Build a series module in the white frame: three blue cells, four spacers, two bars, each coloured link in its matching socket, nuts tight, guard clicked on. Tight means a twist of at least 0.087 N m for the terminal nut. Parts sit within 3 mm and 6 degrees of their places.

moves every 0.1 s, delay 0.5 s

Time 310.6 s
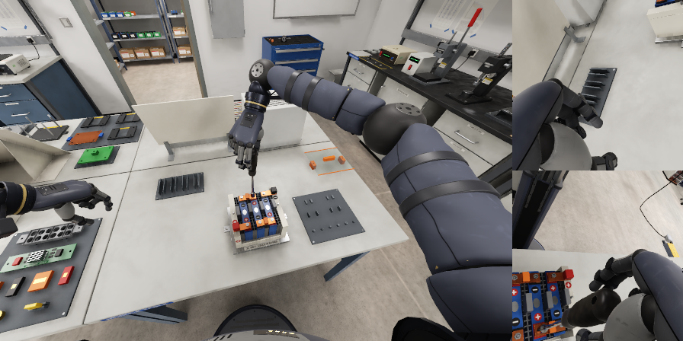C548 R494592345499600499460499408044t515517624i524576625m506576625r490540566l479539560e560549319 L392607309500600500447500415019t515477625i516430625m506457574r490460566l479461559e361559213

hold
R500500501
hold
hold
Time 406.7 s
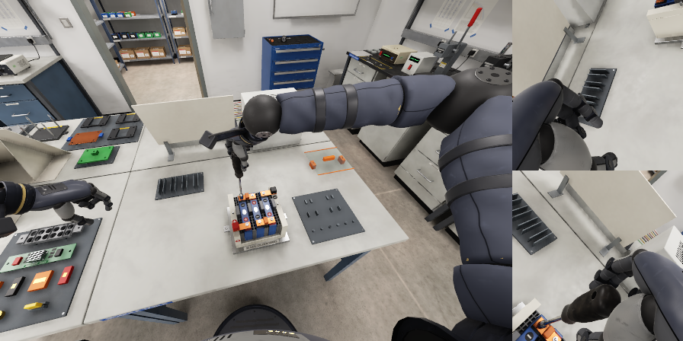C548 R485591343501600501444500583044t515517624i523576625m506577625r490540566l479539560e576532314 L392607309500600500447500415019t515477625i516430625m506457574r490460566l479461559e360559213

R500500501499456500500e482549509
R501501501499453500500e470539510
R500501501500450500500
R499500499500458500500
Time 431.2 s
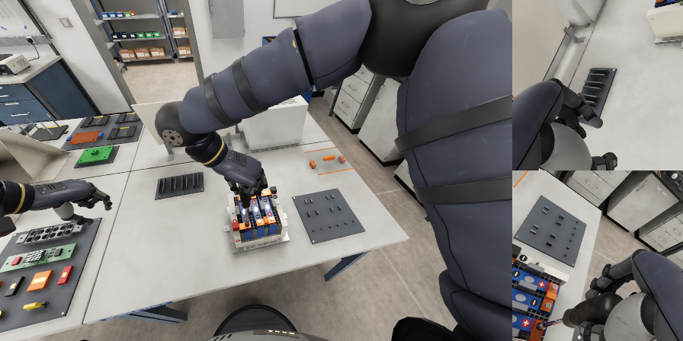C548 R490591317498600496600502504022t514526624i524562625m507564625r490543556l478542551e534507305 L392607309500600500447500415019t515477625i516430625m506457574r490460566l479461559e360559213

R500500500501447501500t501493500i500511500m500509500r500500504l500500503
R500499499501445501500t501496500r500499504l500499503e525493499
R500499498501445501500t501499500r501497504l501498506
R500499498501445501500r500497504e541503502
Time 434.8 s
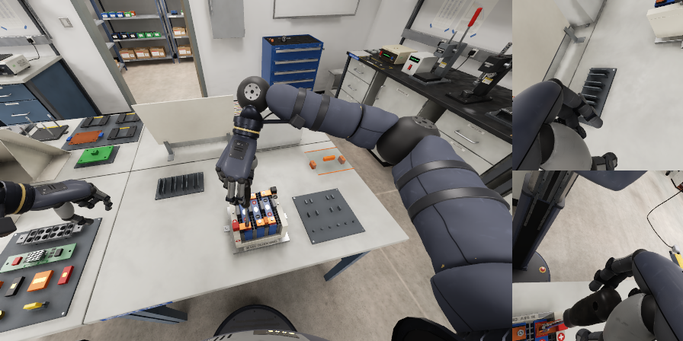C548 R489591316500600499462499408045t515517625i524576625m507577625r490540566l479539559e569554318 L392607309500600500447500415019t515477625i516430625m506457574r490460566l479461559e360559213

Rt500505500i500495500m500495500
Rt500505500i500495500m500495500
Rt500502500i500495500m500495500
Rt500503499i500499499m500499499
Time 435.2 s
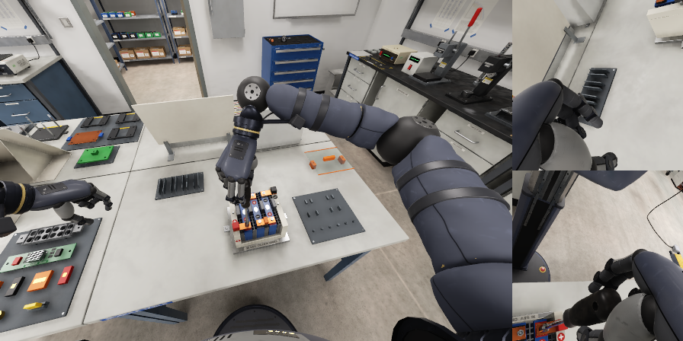C548 R489591316500600499462500408037t515520625i524573625m506573625r490540566l479539559e569554318 L392607309500600500447500415019t515477625i516430625m506457574r490460566l479461559e360559213

Rt501511497i499496499m500497498r500500499l500500499
Rt501519495i499494498m500494497r500500497l500500497
R500500500500502500500t501520495i499491498m500491497
R500500500500521500500t501518495r500500497l501501497
R501500500501544500500i498490497r500500497e541496489
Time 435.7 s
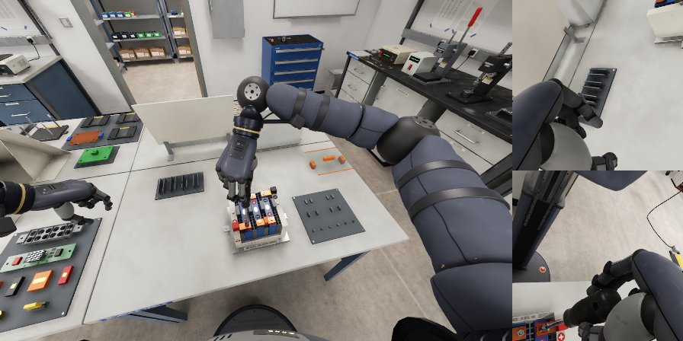C548 R489591316500600499462499408028t515523625i524567626m506567626r490540566l479539559e569554318 L392607309500600500447500415019t515477625i516430625m506457574r490460566l479461559e360559213

R502500500501554500500t502517495l501501498
R503500499500555501500t503517495r500500497l500500498e544486483
R501500499500551501500e535475484
R500500500500546501500t503518495i499491498r500501497l500500498
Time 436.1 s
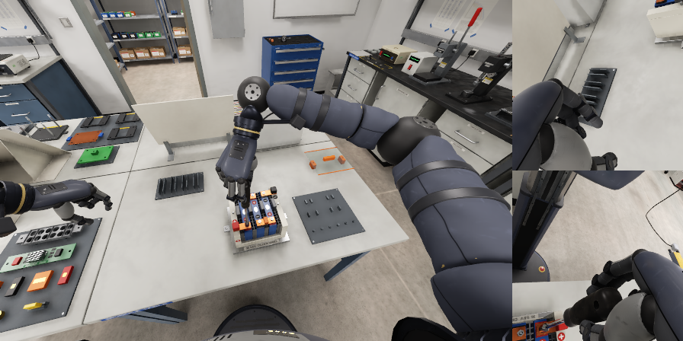C548 R489591316500600499457500410026t515527624i524568625m506567625r490540563l479539557e569554318 L392607309500600500447500415019t515477625i516430625m506457574r490460566l479461559e360559213

R499500500500542501500
R499500499500540501500
R500500499500539500500r500501499l500501499e500489499
R501500499500540500500e490499505
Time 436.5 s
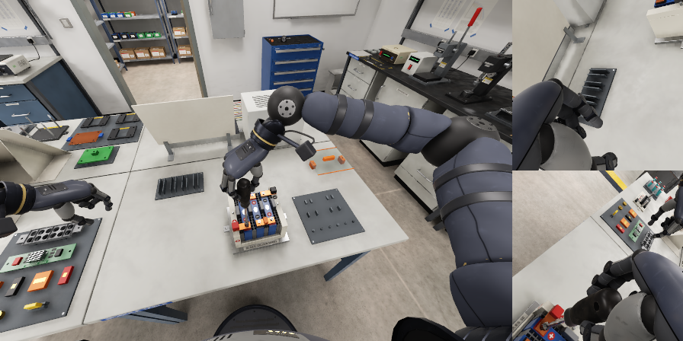C548 R489591316500600500406500467026t515526624i524567625m506567625r490540560l479540554e586551313 L392607309500600500447500415019t515477625i516430625m506457574r490460566l479461559e359559213

R500500500500543500500
R499500501500545500500r499501499l500501499
R499501500500549500500e460488515
R499500500500554499500
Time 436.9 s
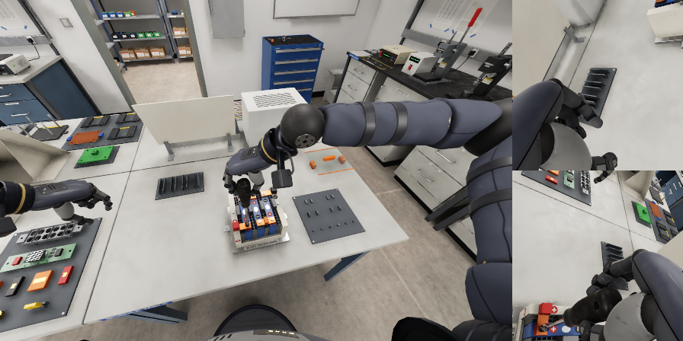C548 R490591316500600500404500529026t515526624i524567625m506567625r490541557l479540552e594541308 L392607309500600500447500415019t515477625i516430625m506457574r490460566l479461559e360559213

R500500500500556499500e440484513
R499501500500556499500e438469505
R500501499499556499500e439452493
R501500499499557499500e444456487
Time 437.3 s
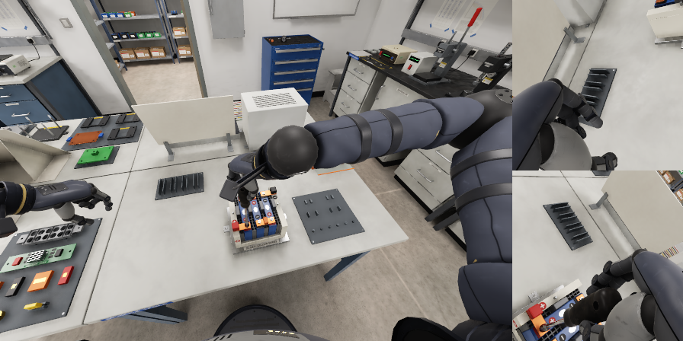C548 R489592316499600500442499581026t515526624i524567625m506567625r490542556l478542551e586539312 L392607309500600500447500415019t515477625i516430625m506457574r490460566l479461559e360559213

R501500499499558499500e451468485
R501500500499556499500
R501500500499546499500
R501501500499533499500e485503499
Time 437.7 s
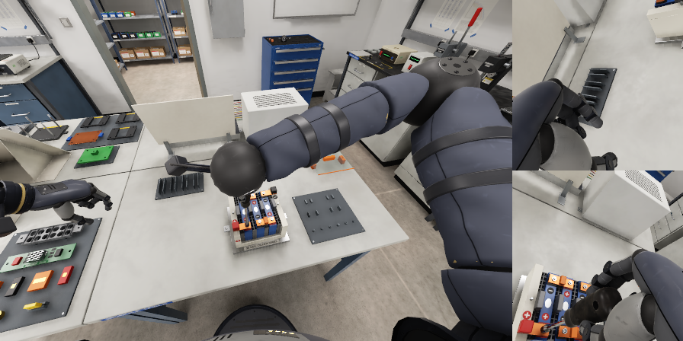C548 R489592316499600500521500598025t515526624i524567625m506567625r490542556l478542551e563530316 L392607309500600500447500415019t515477625i516430625m506457574r490460566l479461559e360559213

R501501499499525500500e480474483
R500500499499523500500e473454468
R499500499500522500500e472461467
R499500500500513501500e484481481
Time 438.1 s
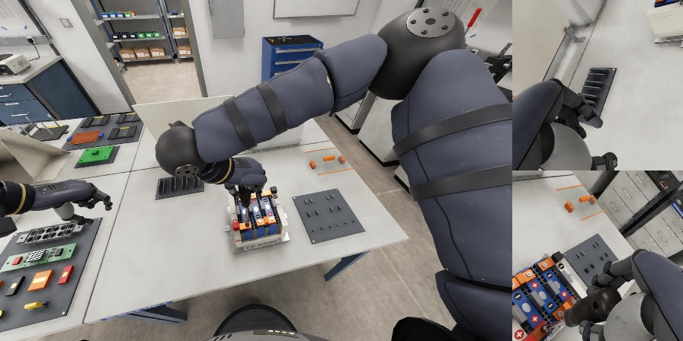C548 R490591317500600501587500550026t515526624i524567625m506567625r490542556l478542551e543517312 L392607309500600500447500415019t515477625i516430625m506457574r490460566l479461559e360559213

R500500501
hold
R502500501500500500500
hold
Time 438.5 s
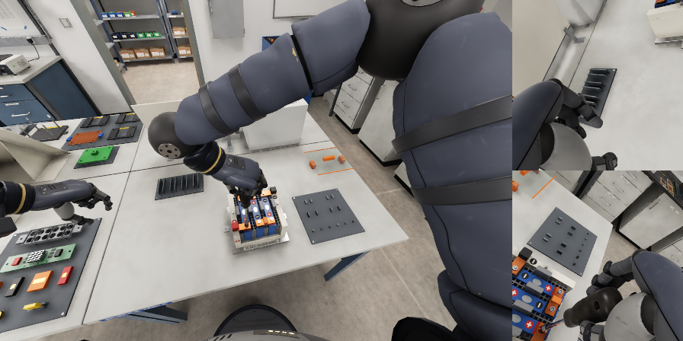C548 R490591316500600500599500512025t515526624i524567625m506567625r490542556l478542551e533508305 L392607309500600500447500415019t515477625i516430625m506457574r490460566l479461559e360559213

Rt502513497i499493498m500494498r500501500
R499500499500499500500t501504499i500498499m500498499r500501500
R500500500500497500500t500499500i500501500m500501500r500499500e503503504
R501500501500497500500t500498500i500502500m500502500r500499500e504505505
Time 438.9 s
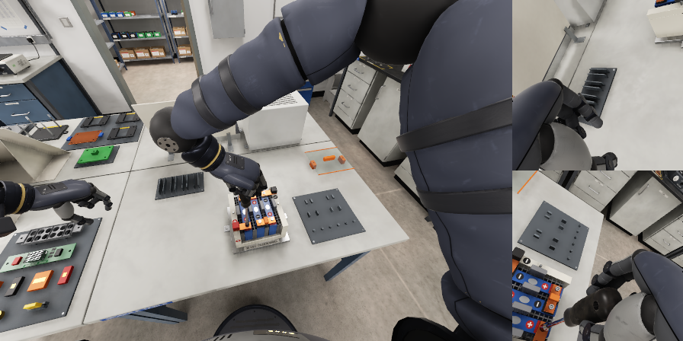C548 R490591316500600500600500505025t515526624i524567625m506567625r490542556l478542551e530503300 L392607309500600500447500415019t515477625i516430625m506457574r490460566l479461559e360559213

R502501501500492500500t500497500i500503500m500503500e507507507
R501501499499473500500t500496500i500504500m500505500e520517518
R500500499499454500500t500494500i499507500m500508500r500498503l500499501e533530528
R500500501501446500500i499505500m500506500r500499506l501498505e535523521
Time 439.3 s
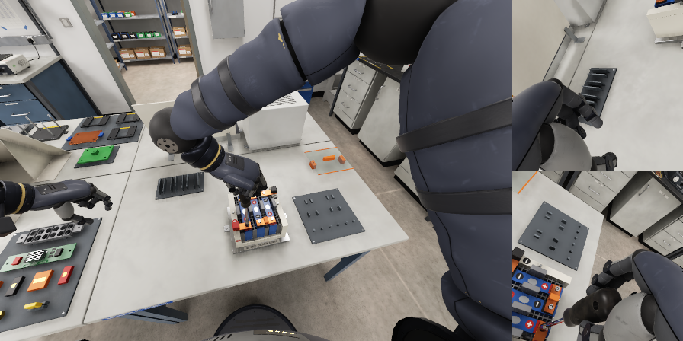C548 R490591316500600501600500506027t516525624i525568625m506567625r490543556l478542551e530503300 L392607309500600500447500415019t515477625i516430625m506457574r490460566l479461559e360559213

R501500501501445501500r500499505l501497505
R501499500500445500500r500500503l501499505
R500499499501445500500r500500502l500499504e543496499
R500500499501445500500r500500502l500500503
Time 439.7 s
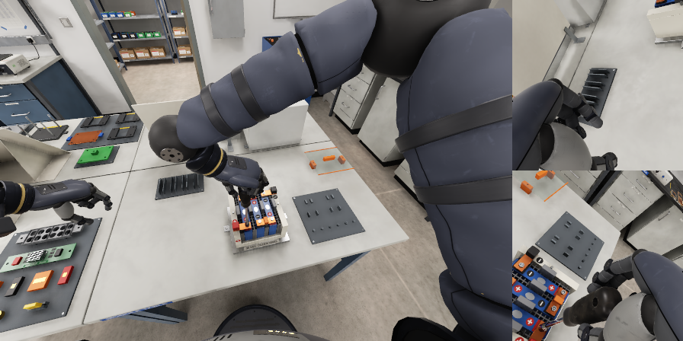C548 R490592316500600499594500535035t515522624i525572625m506572625r490542556l478542551e535507305 L392607309500600500447500415019t515477625i516430625m506457574r490460566l479461559e360559213

R500500500500444500500r500500502e556506496
R501500501499444500500r500500502
R502500500500446501500r500500502e556514490
R501500500500452501500
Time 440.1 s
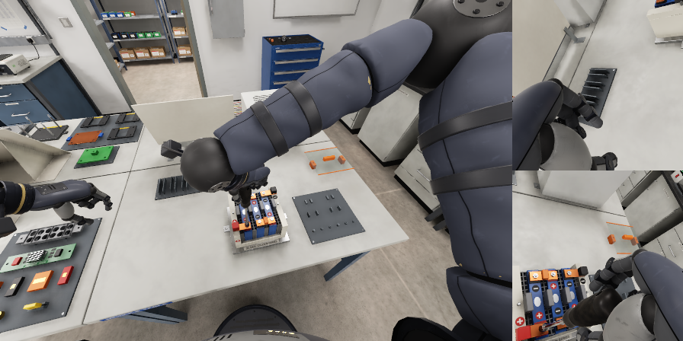C548 R490591316500600500536500593043t515518624i524576625m506576625r490540562l479539557e550512310 L392607309500600500447500415019t515477625i516430625m506457574r490460566l479461559e360559213

R500500500500458500500
R499500501500462501500
R499500501499465501500
R500500502499467500500
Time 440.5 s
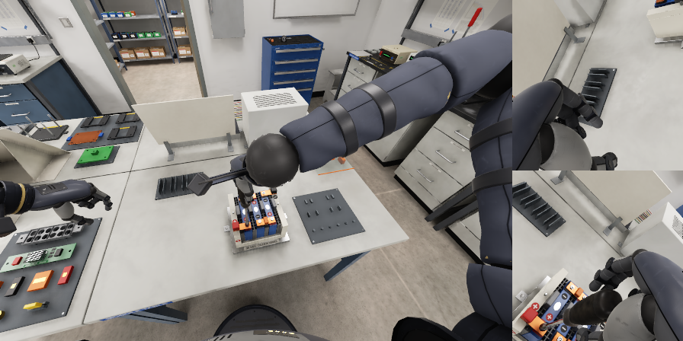C548 R490591316501600500454500589044t515518624i524576625m506576625r490540565l478539559e573515308 L392607309500600500447500415019t515477625i516430625m506457574r490460566l479461559e360559213

R500500502500467500500e508532508
R500500501500464500500e506555514
R501500501499461500500e497564516
R501501501499457500500e486552515
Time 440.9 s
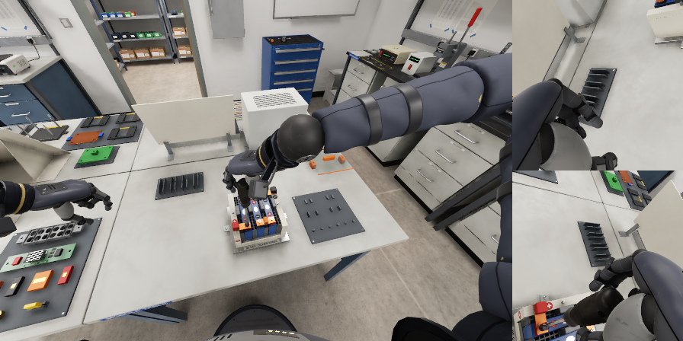C548 R490591316500600501410500544044t515518624i524576625m506576625r490540566l478539559e588520305 L392607309500600500447500415019t515477625i516430625m506457574r490460566l479461559e360559213

R500501500500451500500
R499500500501446500500
R498500500501444500500
R498500500500451499500e456503513
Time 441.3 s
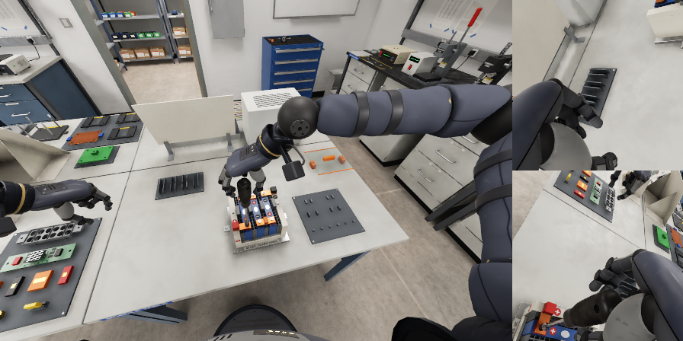C548 R489591316500600501400501492044t515518624i524576625m506576625r490540566l478539559e592534308 L392607309500600500447500415019t515477625i516430625m506457574r490460566l479461559e360559213

R499500500500472499500
hold
hold
hold
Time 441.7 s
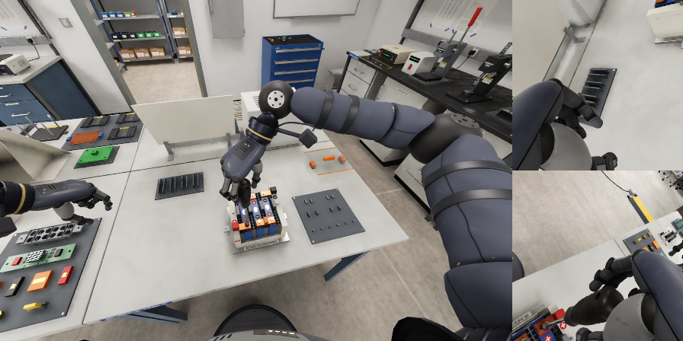C548 R490591316499600500433500426044t515518624i524576625m506576625r490540566l478539559e581551315 L392607309500600500447500415019t515477625i516430625m506457574r490460566l479461559e360559213

hold
hold
R500500500
hold
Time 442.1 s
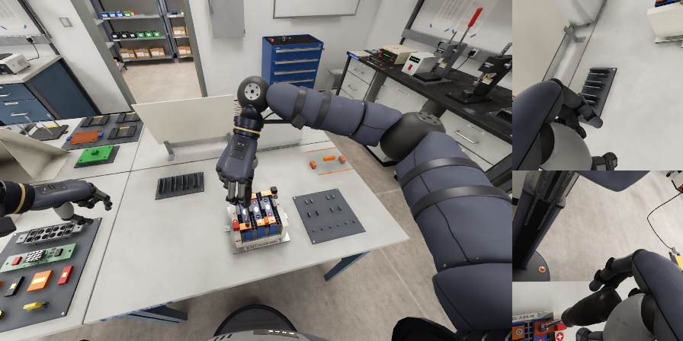C548 R490591316499600500463500407044t515518624i524576625m506576625r490540566l478539559e570552318 L392607309500600500447500415019t515477625i516430625m506457574r490460566l479461559e360559213

hold
Rt500502500i500499500m500499500
Rt500505500i500496500m500495500
hold
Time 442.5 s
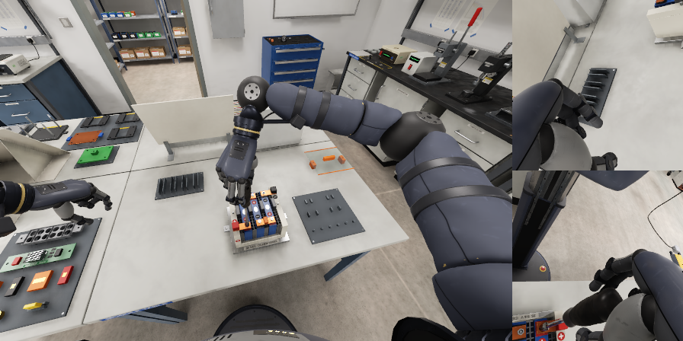C548 R490591316500600500463500407044t515518624i524576625m506576625r490540566l478539559e570552318 L392607309500600500447500415019t515477625i516430625m506457574r490460566l479461559e360559213

Rt499504500i500496500m500495500
Rt499504500i500496500m500495500
Rt500504500i500496500m500495500
Rt500504500i500496500m500495500
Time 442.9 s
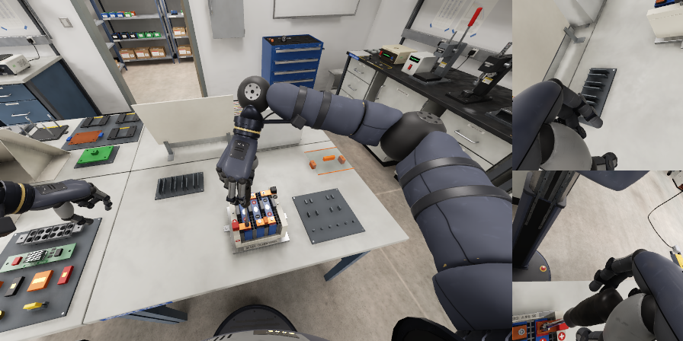C548 R490591316500600500462500407042t516518624i524576625m506576625r490540566l478539559e569552318 L392607309500600500447500415019t515477625i516430625m506457574r490460566l479461559e360559213

Rt500499500i500496500m500501500
Rt500505499i500499500m500498499
Rt501513497i499497499m500495498r500500498l501500498
Rt502517496i499495499m500493498r500500497
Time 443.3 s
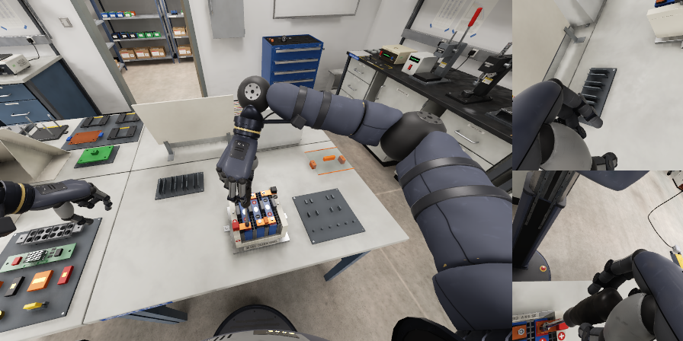C548 R490591316500600500462500407031t515524624i524570625m506569625r490540566l478539559e570552318 L392607309500600500447500415019t515477625i516430625m506457574r490460566l479461559e360559213

R500500500500517500500t501513497r500500497l501500497
R501500500500540500500i499493498r500500497e537495490
R502500500500553500500t501514497i499492498m499492498r500500497l501500498
R502500499500556500500t502516496i499492498m499491497r500500497l500500498
